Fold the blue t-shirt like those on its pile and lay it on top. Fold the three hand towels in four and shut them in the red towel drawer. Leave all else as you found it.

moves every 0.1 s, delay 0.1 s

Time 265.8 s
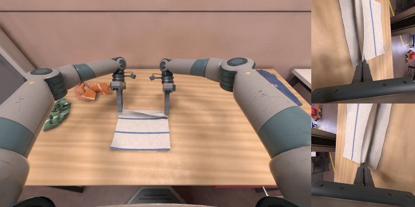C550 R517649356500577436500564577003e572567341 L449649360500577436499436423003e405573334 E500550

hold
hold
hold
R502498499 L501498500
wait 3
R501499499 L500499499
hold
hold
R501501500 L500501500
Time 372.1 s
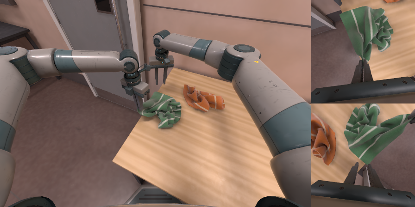C550 R508632404500600500401500488036e568557343 L480631353507600494580491441004e395554332 E500550

hold
R501499499 L501499499
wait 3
R498499499500502499500
R496499500500505498500
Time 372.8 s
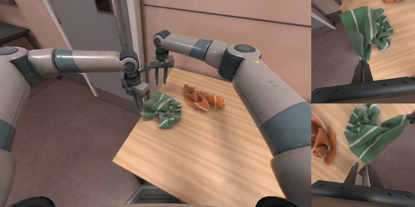C550 R508632404500600500401500488036e569557343 L480631353507600494580491441004e395554332 E500550

R493501501500508497500
R491503502500511496500
R490505501500513496500
R490507501500514496500
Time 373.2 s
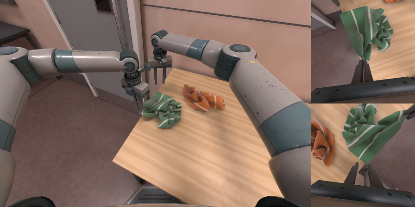C550 R507632404503600500400503495036e564557343 L480631353507600494580491441004e395554332 E500550

R491509501500514496500
R492511501499514496500
R493514501499514496500
R494515501500514496500
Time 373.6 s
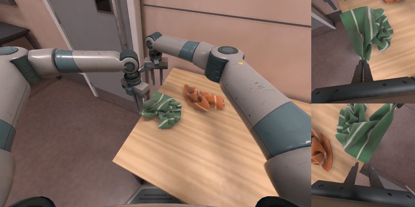C550 R503635405507600498401507511036e556559343 L480631353507600494580491441004e395554332 E500550

R495517500500514496500
R496518500500513496500
R497520500500513496500
R498521499500513496500
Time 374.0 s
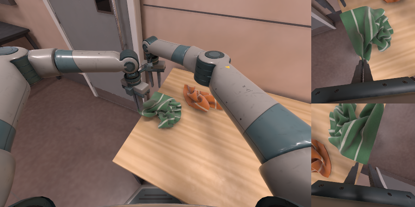C550 R501641406511599496404512526036e546562341 L480631353507600494580491441004e395554332 E500550

R499524498500511496500
R500526498
R501526498
R502524498
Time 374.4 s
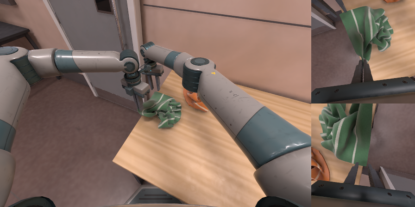C550 R500649406514599494409516538036e536567339 L481631353507600494580491441004e395554332 E500550

R502516498501501500500
hold
R502502497
hold
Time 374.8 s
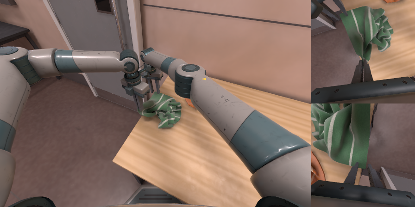C550 R500656406515599494409516539036e530571336 L481631353507600494580491441004e395554332 E500550

hold
hold
hold
R502500496
R502501496
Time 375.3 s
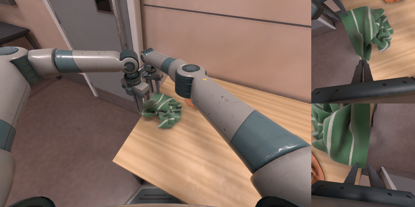C550 R501656406515599494409516539036e531571337 L481631353507600494580491441004e395554332 E500550

R502502496
R502502496
R502503496
R503503496
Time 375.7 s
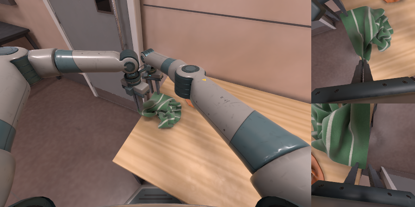C550 R501657406515599494409516539036e531572336 L481631353507600494580491441004e395554332 E500550

hold
hold
hold
R503502496500500500495
R504502495
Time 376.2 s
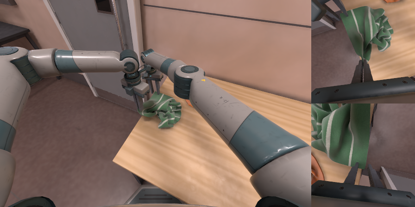C550 R501657407515599494409516539036e530572336 L481631353507600494580491441004e395554333 E500550

R504501495499500499494
R505501495 L501499499
R505501495499500499494
R506501495
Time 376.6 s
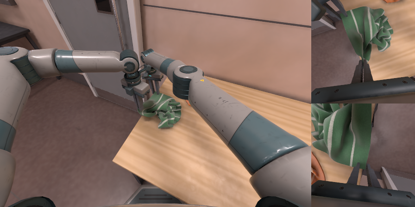C550 R501657406516598493410517539025e528572336 L480631353507600494580491441004e395554333 E500550

R507501495500500499495
R507501495
R506501495500500499495
R506501495
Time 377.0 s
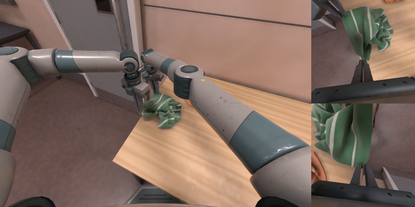C550 R502657406517598493410519539015e530572336 L481631353507600494580491441004e395554333 E500550

R506501495499500499497
R507501494
R506501495499500499500
R505501496500500499500
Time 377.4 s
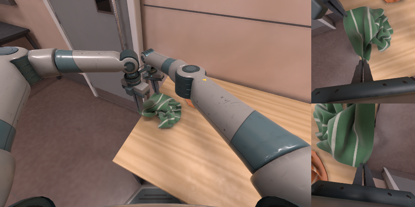C550 R503656405518598492410520539005e531572337 L481631353507600494580491441004e395554333 E500550

R504501496500500499500
R504501496
hold
hold
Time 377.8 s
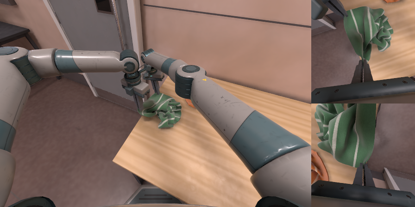C550 R504656405519598492410521539005e531572337 L481631353507600494580491441004e395554333 E500550

hold
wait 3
R503498496 L501497499501500500500
R504493496501501501500 L500495498
R505487495502503502500 L500492497501500501500
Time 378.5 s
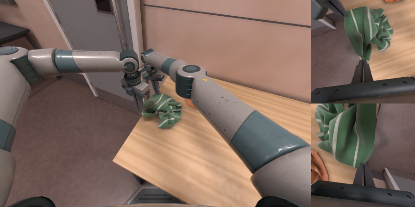C550 R504656405519598492410521539005e532572337 L481631353507600494580491441004e395554333 E500550

R505481495502503503500 L499490496501501502509
R505475494502504504500 L499487495502501503500
R505472493502504505497 L498484494502501503508
R505468492503505506500 L496481494502501503500
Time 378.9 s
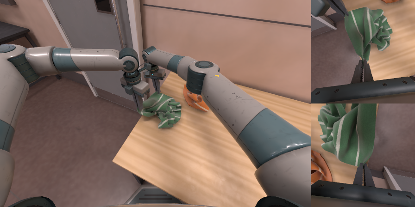C550 R505652404517598493411518542004e543569340 L480629352506600496580493440005e395552332 E500550

R506464492503506506500 L496479495502502503490
R507461492503507506500 L496477495502502503500e501481500
R507459491503507506500e536479503 L496475496502502503500
R507458491503507507500 L495473497503501503500
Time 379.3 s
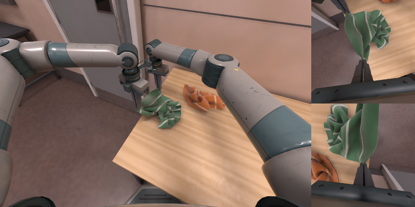C550 R507641402511599496413511548003e558564342 L479623350503600498579496438004e395547332 E500550

R507457489503507507500 L495472497503502504500
R508457490503507507500 L495471497503502504500
R508456489503506507500 L495470498503502504500
R508456489503506507500 L495470499503502504500
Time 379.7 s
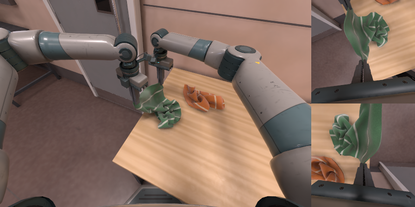C550 R509628399503600500416503554003e570557342 L477614350500600501578501437004e395540332 E500550

R508456489503507506500 L495469500503502504500
R509455488504509506500 L494467501504505504500
R510453488505511505500e528479494 L494465502505508504500
R511453486505513505500e529477493 L493463502505511505500
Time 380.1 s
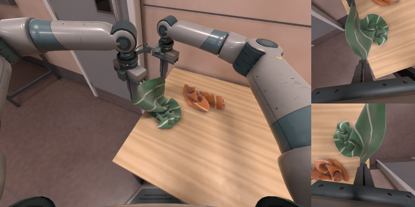C550 R511614396497600504421495561003e581551341 L475604350496600504576506435004e395534331 E500550

R511451485506513505500 L493461503506512505500
R512450484505514505500 L492459504506512505500
R512450483506514505500 L491458505506512505500
R513449483505514505500 L490456506506513505500
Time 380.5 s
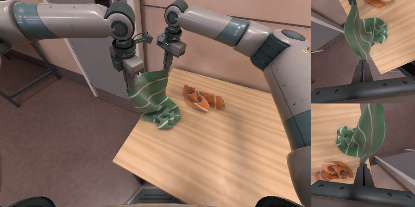C550 R515599392492599511430486571003e591544339 L473593351492599511567513427004e395526329 E500550

R512449483506513504500 L489455506506513505500
R513449482505513504500 L489455507507513505500
R512449482506513504500e519474488 L489455507507512505500e495475488
R511450482506514505500e518474488 L490455507507512505500e496476488
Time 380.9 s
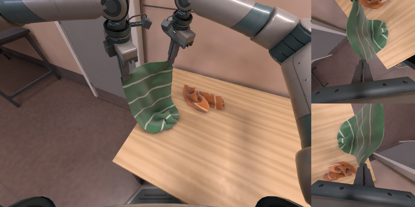C550 R519583387489598519443478579003e599537335 L469579354489598519555522419004e393518326 E500550

R511451483506514505500e516474488 L491455506506512505500e496477488
R510453483505514505500 L492456506506512505500e497479489
R509455484505513504500 L492458506506512505500e496473485
R508457485506512504500 L493460506507512504500e495471482
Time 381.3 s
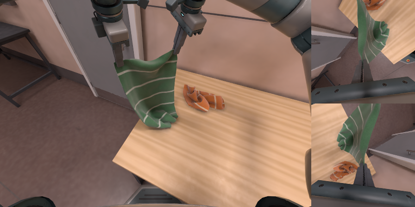C550 R522567382488595528457470585003e605528331 L466564356488595527543530415004e392510323 E500550

R507458486507512503500 L494461506507511503500e493472481
R507458486507511502500 L495461506508511502500
R506459486507511501500 L495462506508511502500
R505460487507510501500 L496463507508511501500
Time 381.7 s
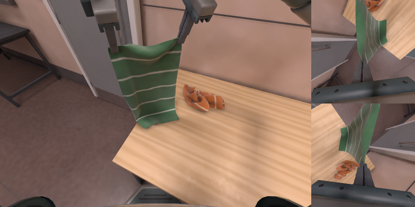C550 R525553378488593536469462587003e608520328 L464552358488593536530537412004e390501317 E500550

R504462488507511501500 L496464508507511502500
R504463488507511502500 L497464509507510501500
R504463487507511502500e500470487 L497464509508510502500
R504464487507510501500e501465483 L498465509508510501500
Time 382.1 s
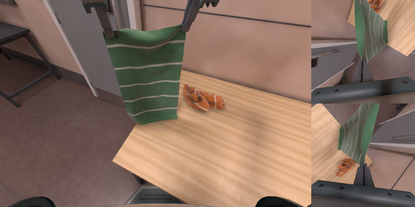C550 R526541374492589544480455587003e608513325 L463540361492589544519545413004e388497313 E500550

R504465487507510501500e500466483 L499466508508510502500
R503469488506509501500e498473486 L499469508507510501500
R502472490506509501500 L500472508506509501500
R502477492505507501500e497481490 L500476508506508501500
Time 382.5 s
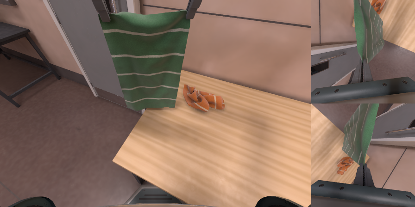C550 R527530370496586551490448585003e608502320 L462530365496586552509552415004e386495311 E500550

R501479493505507501500e497481490 L500479506505507501500
R501483493504505501500e499482489 L500483505505505501500
R501486494503504501500e499484490 L500485503504504501500
R501491496502503501500
